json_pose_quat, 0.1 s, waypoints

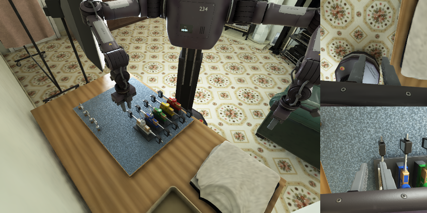R 469 -264 903, -1 -1 -100, -85 52 1, 22. L 427 431 928, 0 0 -100, 85 -53 0, 29. Base. Camera 1007 43 1542, -67 -16 -73, -24 97 0
{"right": {"position": [0.469, -0.264, 0.903], "rotation": [0.008, 0.488, -0.873, 0.001], "gripper": 0.022}, "left": {"position": [0.427, 0.431, 0.928], "rotation": [0.001, 0.876, 0.483, 0.000], "gripper": 0.029}, "base": [0.000, 0.000, 0.000]}

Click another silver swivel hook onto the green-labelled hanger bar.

{"right": {"position": [0.501, -0.335, 0.902], "rotation": [0.007, 0.488, -0.873, 0.004]}, "left": {"position": [0.427, 0.431, 0.927], "rotation": [-0.001, 0.875, 0.484, -0.001]}, "base": [0.001, 0.000, 0.000]}
